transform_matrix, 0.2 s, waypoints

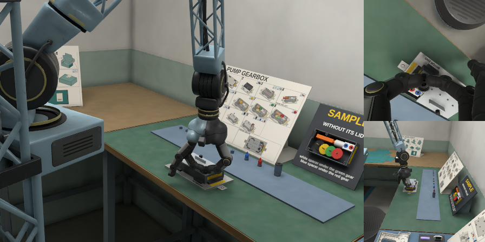R 511 -201 48, 6 0 -100, -32 95 -2, 4, tips 0 -15 158, 30 96 176, 0 12 159, -30 104 173. Camera -465 -759 579, 79 53 -32, 57 -82 5
matrix: -0.945 -0.322 0.063 0.511 -0.322 0.947 0.004 -0.201 -0.061 -0.016 -0.998 0.048; gripper: 0.004; thumb: 0.000 -0.015 0.158; index: 0.030 0.096 0.176; middle: 0.000 0.012 0.159; ring: -0.030 0.104 0.173

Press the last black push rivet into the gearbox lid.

matrix: -0.945 -0.322 0.059 0.511 -0.322 0.947 0.007 -0.201 -0.059 -0.012 -0.998 0.043; gripper: 0.000; thumb: 0.000 -0.008 0.154; index: 0.030 0.095 0.176; middle: 0.000 0.001 0.154; ring: -0.030 0.106 0.172
